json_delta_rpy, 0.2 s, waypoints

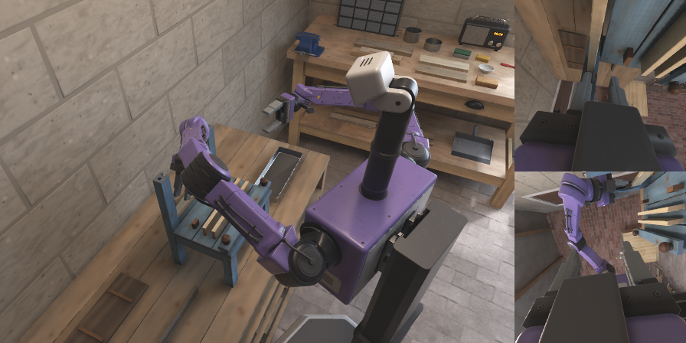R 528 -125 410, -9 100 0, 0 0 -100, 66. L 547 241 301, -19 51 -84, -94 -35 0, 28. Base. Camera -212 657 1196, 51 -51 -69, -70 -71 0

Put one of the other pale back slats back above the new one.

{"right": {"position": {"x": -0.5, "y": 0.5, "z": 0.3}}, "left": {"position": {"x": -52.8, "y": -25.1, "z": -8.8}, "rotation": {"roll": -1.6, "pitch": -0.6, "yaw": 0.0}}, "base": {"forward": -0.2, "left": 0.0, "turn_left": 0.0}}
